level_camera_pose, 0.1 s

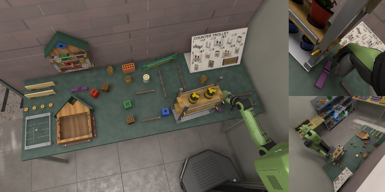R 522 1277 498, 2 99 11, -52 -8 85, 31, tips 15 24 124, 24 70 125, 6 70 125, -10 40 66. Base. Camera 1381, -1 92 38, 100 1 0
R631819375502599511448492585031t500500500i500500500m500500500r500500500 B500500500

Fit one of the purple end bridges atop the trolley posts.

R631822375502599511448492585031r500500499
